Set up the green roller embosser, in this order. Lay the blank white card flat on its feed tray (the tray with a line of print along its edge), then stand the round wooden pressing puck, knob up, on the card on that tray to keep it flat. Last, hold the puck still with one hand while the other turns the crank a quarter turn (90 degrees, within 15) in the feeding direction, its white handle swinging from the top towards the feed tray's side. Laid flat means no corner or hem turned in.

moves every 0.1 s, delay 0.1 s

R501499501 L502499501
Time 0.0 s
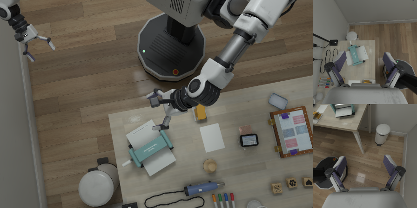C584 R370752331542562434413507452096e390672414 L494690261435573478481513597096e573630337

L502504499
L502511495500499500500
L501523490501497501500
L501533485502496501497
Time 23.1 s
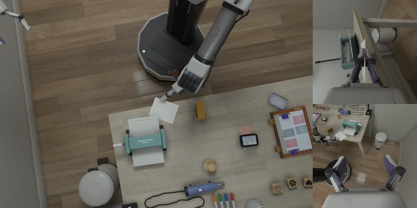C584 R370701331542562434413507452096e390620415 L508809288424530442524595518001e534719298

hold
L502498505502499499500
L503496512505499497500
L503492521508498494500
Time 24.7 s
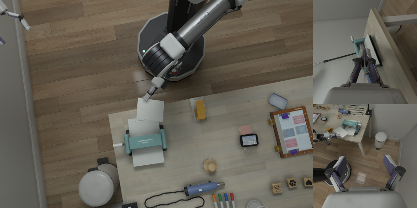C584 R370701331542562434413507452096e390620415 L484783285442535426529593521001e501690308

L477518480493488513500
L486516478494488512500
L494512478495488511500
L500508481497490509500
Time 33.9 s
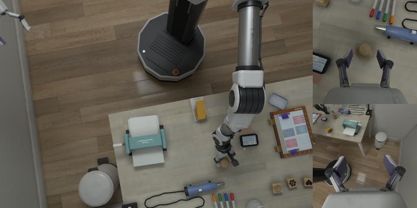C584 R370700330542562434413507452096e390620415 L586791207528575440409501459067e571678273

hold
L500498502
R501500501
R501502501
R501504502e500507496 L501499501e500502500
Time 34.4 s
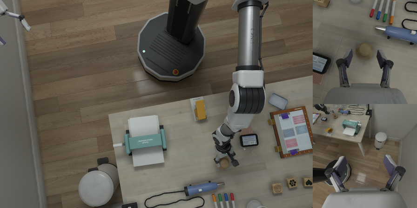C584 R370701330542562434413507452096e390620415 L586791207528575439409501459067e571678273

R500505502e500509496 Le501502499
R500507501e500511496 Le502502499
R501507501e500511495 Le502501499
R501510501e500513496 Le502502499
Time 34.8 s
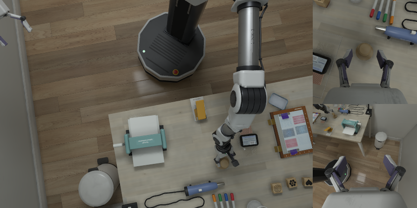C584 R370703330542562434413507452096e390622415 L586791207527575439409501459067e572678273

R501511502e500514496 Le502502499
R500513502e500515496 L500498501e503502500
R500514502e500517496 Le504502500
R500515501e500518495 Le505502500
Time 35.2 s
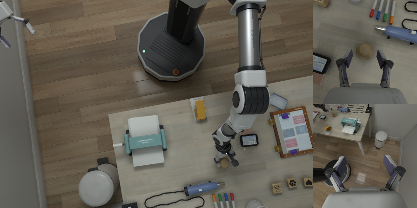C584 R370709330542562434413507452096e390629415 L586790207527575439409501459067e574678273

R501516501e500519495 Le505503500
R501517501e500520496 Le506503501
R501518501e500521496 Le507504501
R500519501e500522496 Le507504502
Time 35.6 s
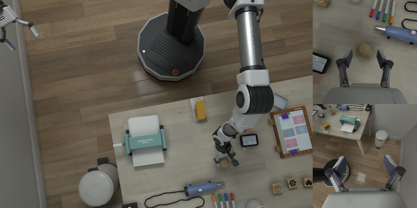C584 R370716330542562434413507452096e390634415 L586790207527575439409500459067e577678273

R500520502e500523496 Le508504502
R501521502e500524496 Le508505503
R501522501e500524496 Le509506503
R501522501e500525495 Le509506503
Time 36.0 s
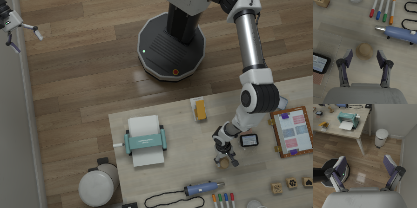C584 R370726330542562434413507452096e390645415 L586790207527575439409501459067e582679274

R500523501e500525496 Le508506504
R500524502e499526496 L501499501e509507504
R500524502e499526496 Le509507505
R501524501e500525495 Le508508505
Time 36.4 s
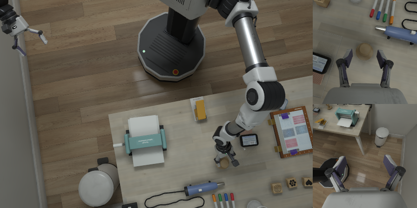C584 R370734330542562434413507452096e390652414 L586790207527575439409501459067e586681276

R501524501e499525495 Le508508505
R500524501e499525495 Le507509505
R500521501e500524496 Le507509505
R500520501e500523497 Le507510506
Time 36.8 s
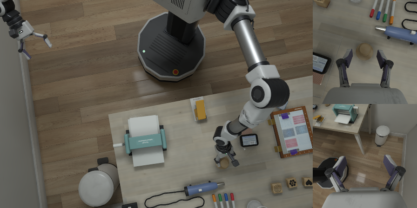C584 R370745330542562434413508452096e390664414 L586790207527575439409501459067e592684279

R501521501e500524497 Le508510506
R501522502e500525496 Le507511506
R500522502e500524497 Le507511506
R500521501e500524497 Le506511506
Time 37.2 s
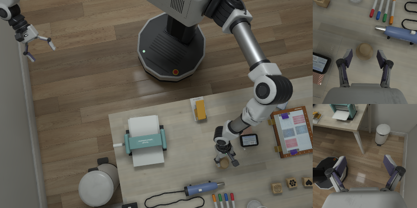C584 R370753330542562434413507452096e390671414 L586790207527575439409501459067e596687281

R500521501e500524496 Le506511506
R501521501e500524496 Le505512506
R500521501e500524497 Le505512506
R500520501e500523497 Le505512506
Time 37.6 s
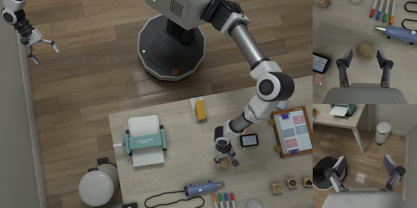C584 R370762330542562434413507452096e390680414 L586790207527575439409501459067e600691285

R500519501e500522497 L500500501e504512506
R501518501e501522498 Le504513506
R501517501e501522499 Le504513506
R500516502e501520498 Le503512506
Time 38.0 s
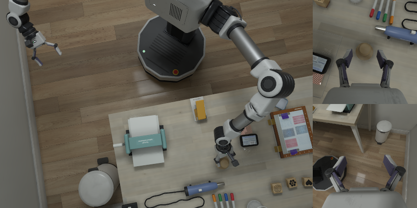C584 R370770330542562434413507452096e390688414 L586791207527575439409501459067e604696288

R500514502e500518497 Le502510504
R500513501e500516497 Le500509503
R500513501e500515496 Le500508503
R500511501e500513496 Le499507502
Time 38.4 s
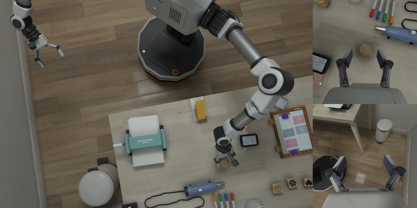C584 R370776330542562434413507452096e390695415 L586790207527575439409501459067e606700291

R501509501e500511497 Le499506501
R501508501e500510497
R500506501e500508497
R500505501e500506497
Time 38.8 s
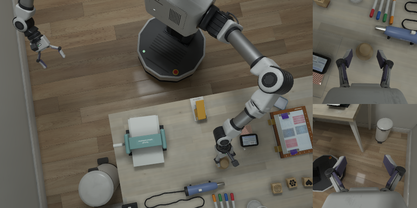C584 R370780330542562434413507452096e390699414 L586790207527575440409501459067e607703292

R500503501e500505497 L501500501
hold
R500500501
L500499501
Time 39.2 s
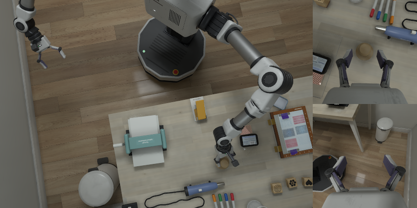C584 R370781330542562434413507452096e390701414 L586791207528575440409501459067e608704293

hold
hold
hold
L502507498499500501500
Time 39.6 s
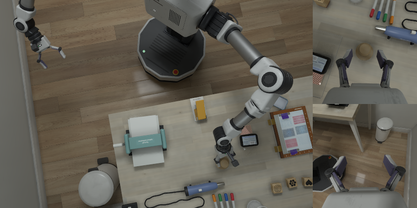C584 R370781330542562434413507452096e390701414 L586791207528575440409501459067e608704293

L504515494
L505521490
L505522489
L505519491
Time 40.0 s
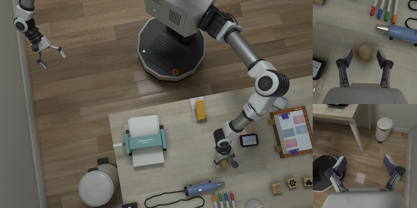C584 R370781330542562434413507452096e390701414 L587797204527575439409500459067e606706290

L504514494499500500500
L502507497
hold
hold
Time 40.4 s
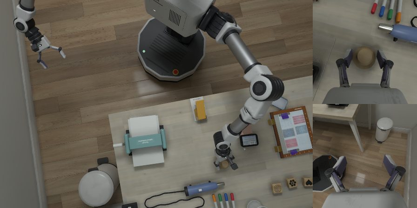C584 R370781330542562434413507452096e390701414 L589803201527574439409499459067e603710287

L500499502500500500490
hold
hold
hold
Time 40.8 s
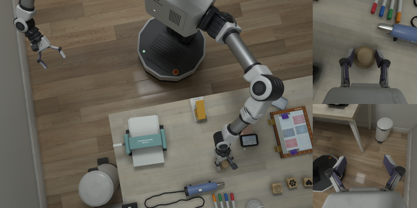C584 R370781330542562434413507452096e390701414 L588803201527574439409499459057e603710287

L500498501500500500477
hold
hold
hold
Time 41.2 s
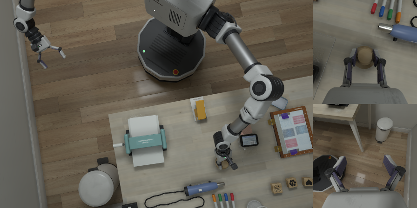C584 R370781330542562434413507452096e390701414 L588802201527574439409499459041e603710287

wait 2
L500499502500500500490
hold
L500499502
L500499502
hold
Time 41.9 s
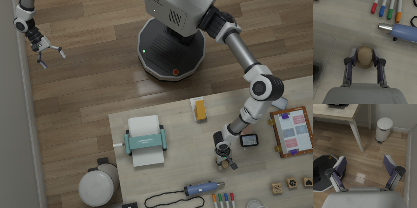C584 R370781330542562434413507452096e390701414 L588802201527574439409499459041e603710287

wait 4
L500490501
L499481503500501500500
L491471510500502500500
L482468519500503500500
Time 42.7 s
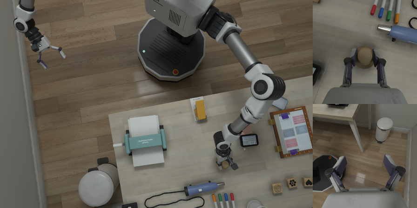C584 R370782330542562434413507452096e390701414 L588799202527574439409500459041e604708288

L471473529
L464482536500502499500
R500500501 L460488541500503499500
R501500500 L459489542500503500500
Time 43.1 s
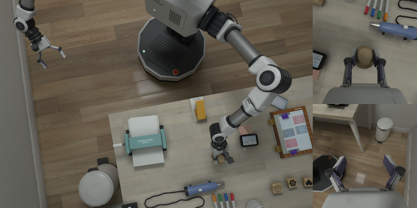C584 R370781330542562434413507452096e390701414 L578789212525574438407500462041e603700293

R506499495499498502500 L459490542501503501500
R512497487497495504500 L460490541501503500500
R521496475496492507500 L460490541501503500500
R528496466494490510500 L460490541501503501500
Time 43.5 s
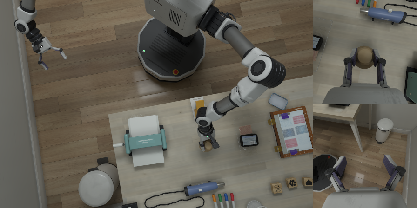C584 R372781328542562434414504449096e391700412 L561785228523574436406500466041e590688298

R534496461492488512500 L459490541501503501500
R536495459491487512497 L459491541501503501500
R536495459491487512500 L459491541501505500500
R535496458490487513495 L458492541501507500500
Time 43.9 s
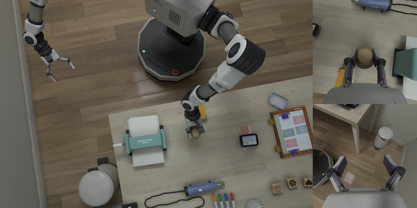C584 R385780312543563435424487437096e400697397 L545781244521574436405500470041e567675309

R534496459489488513500 L458494539501511501500
R534496459489488513496 L457496536501516501500
R534497460489489513500 L459499529501519501500
R534498460488489513495 L459501520501520501500
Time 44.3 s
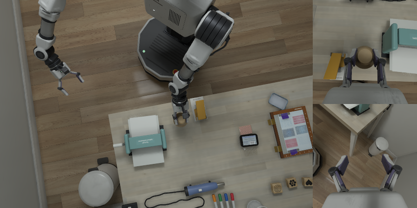C584 R398779296543562435440465428087e412696382 L527778259512573433401501483041e540669328

R533498460487490513500 L455503507502520501500
R534499460487490513493 L449503496501520501500
R533500459487490512500 L446502486501519501500
R533500460486490512491 L447502480501517501500
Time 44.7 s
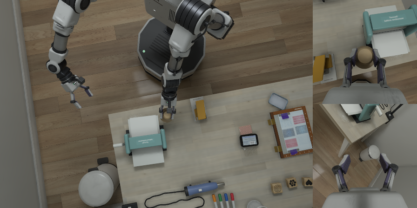C584 R412779279542559431460444427076e424699369 L509779263494574433400501510041e526671339

R533501460485490512500 L453506479501514501500
R534501460485491511490 L460511480500510501500
R534503460484492510500 L471519483
R533503461483492510489 L482524488500500501500
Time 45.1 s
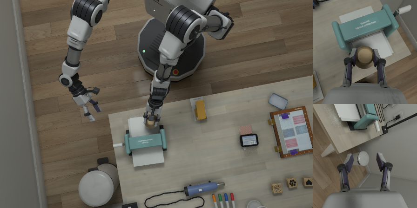C584 R427780260543552426483425437058e436708357 L488783254482574436404501529041e518680331

R532503461482493509500 L491522493
R531502461482494508495 L496515498
R529503463481495506500 L500507501
R526503466481496505500 L501502502500500501521
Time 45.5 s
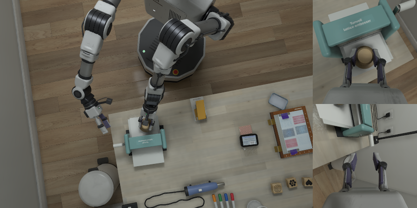C584 R438782246545541421497412452044e441718351 L485790251482575436404500528041e515685327

R519504473484497503500
R512503481488499502500
R505501490492500501500
hold
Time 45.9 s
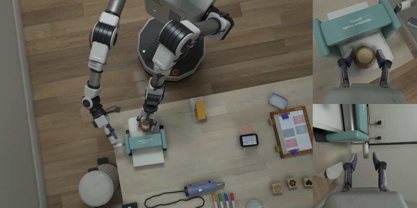C584 R447784234547527416504404471044e444732347 L485791251481574436404500528062e515685326

hold
hold
L500499501
hold
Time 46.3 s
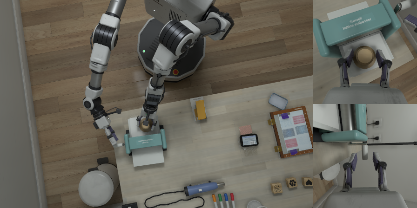C584 R447784233547524415504403475044e444734346 L485791251481574436404500528062e515685326

hold
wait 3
R501498503
hold
R501498503
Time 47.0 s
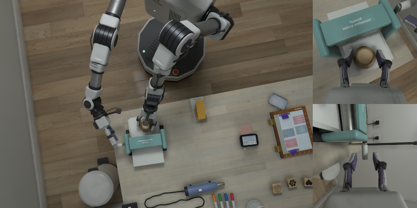C584 R447784233547524415504403475044e444734346 L485791251481574436404500528062e515685326

hold
hold
R503500497501500500500
R506502492 L501500502499500500495
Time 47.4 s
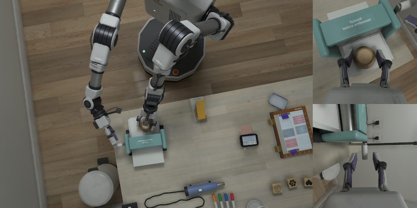C584 R447783233547524415504403474044e444734346 L485791251481574436404500528062e515685326

R508504487
R508503486 L500500501500500500472
R507502489 L500499501
R505501494
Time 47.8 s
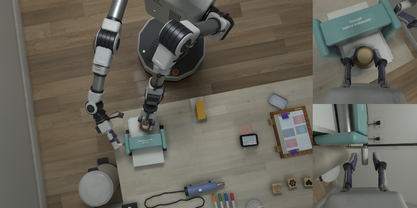C584 R450785227547525416504404473044e444742345 L485791251481574436404500528042e515685326

L501499502
hold
R501498503
R501498503499500499471 L501499502500500500490
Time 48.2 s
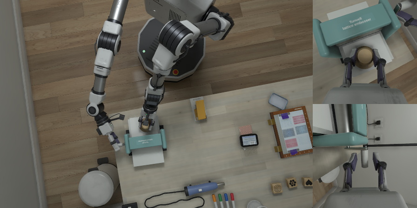C584 R451786226547525415504404474044e445747345 L485791251481574436404500528041e515685326

hold
hold
hold
hold
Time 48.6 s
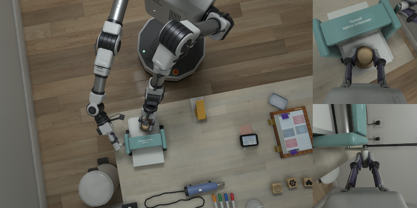C584 R451786225547524415503403474017e445748345 L485791251481574436404500528041e515685326

hold
R501498503500501500497
R500498505
R500498508500500500500
R500499510
R500500512 L500499502
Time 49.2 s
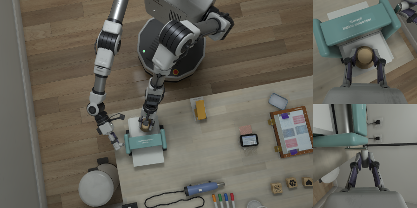C584 R451786226546524415503403474017e445745345 L485791251481574436404500528041e515685326

R500501513
R499503513501500500507
R499504513
R499506513
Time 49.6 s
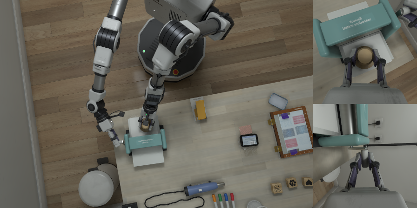C584 R450786230546524415503403474018e445739345 L485791251481574436404500528041e515685326

R499507512
R500509511
R500509509
R500510508
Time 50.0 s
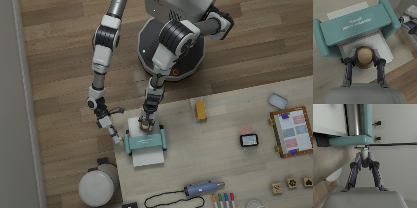C584 R450789234546524415503403474018e445735346 L485791251481574436404500528041e515685326

R500510507
R500510506
R500509504
R500508503
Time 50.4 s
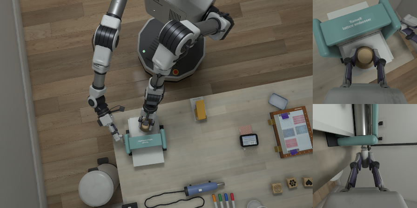C584 R449793236546525415503404474017e445736346 L485791251481574436404500528041e515685326

R500507503
R500506502
hold
hold
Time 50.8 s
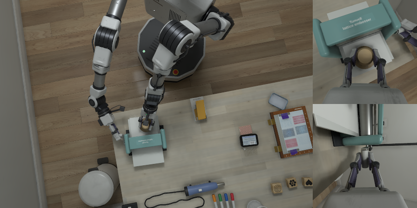C584 R449796237547525415503404474017e444738346 L485791251481574436404500528041e515685326

hold
R501499502500500500527 L501499501500500500523
hold
L500499502
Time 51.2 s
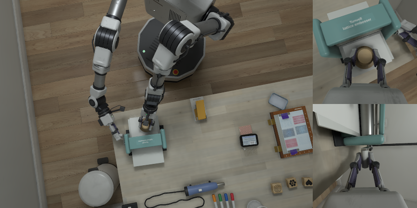C584 R449797237547525415503404474023e444739345 L485791251481574436404500528046e515685326

hold
R499498503 L500498502499501500500
R495496511 L501491501498500500500
R490492520 L502483501497500501500
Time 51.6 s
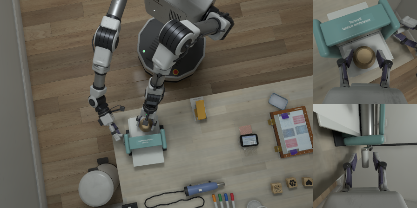C584 R449797237547525415503404474044e444738346 L485791251481574436404500528064e515685327

R486487530500499501500 L502473501496500502500
R483482535 L504467502495500502500
R481476537 L509462503495499503500
R482472535 L514460505496498503500
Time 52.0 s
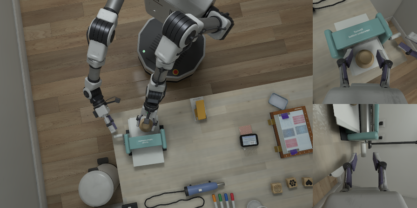C584 R443792249546525415504404474044e442727348 L486780251479570431404499528064e518680331

R486476528500500500500 L518462506497497504500
R491483520 L518467506497497504500
R496491510 L514476504498497503500
R499496504500499499500 L509484503499498502500
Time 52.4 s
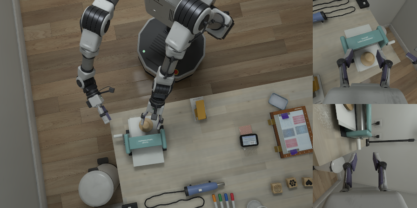C584 R437783259546525415504404474044e439713354 L492765253478565428403495525064e527671339

L505492502499499501500
L502497502
hold
hold
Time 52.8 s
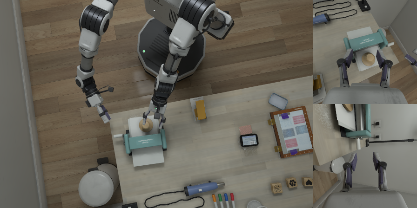C584 R437783259547524415503404474044e438713354 L494762253478565427403494523064e530669341

hold
hold
hold
hold
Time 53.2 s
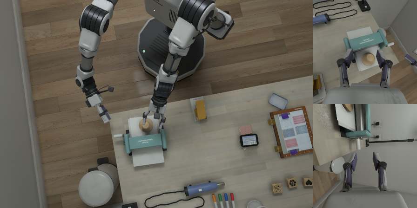C584 R437783259547524415503404474044e438713354 L494762253478565427403494523064e530669341

hold
hold
hold
hold
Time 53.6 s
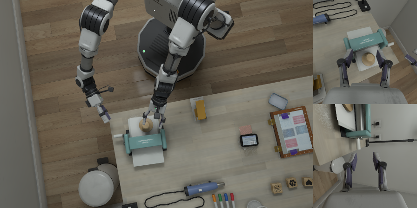C584 R437783259547524415503404474044e438713354 L494762253478565427403494523064e530669341

done
